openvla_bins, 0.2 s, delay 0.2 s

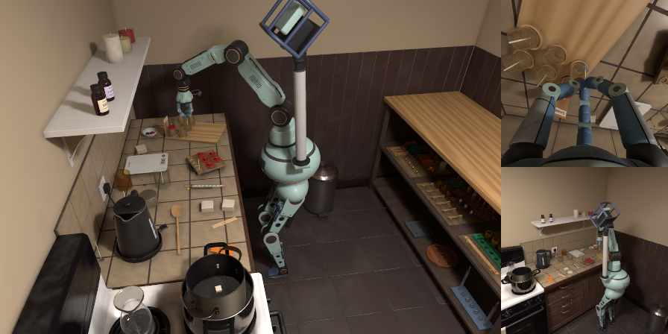R -365 -298 2118, 1 82 57, -11 57 -82, 0, tips 0 -7 147, 8 4 147, -7 4 146. Base. Camera 2034, -2 -82 -57

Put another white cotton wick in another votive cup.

124 120 144 128 128 128 1 128 128 128 128 128 128 128 128 128 128 128 128
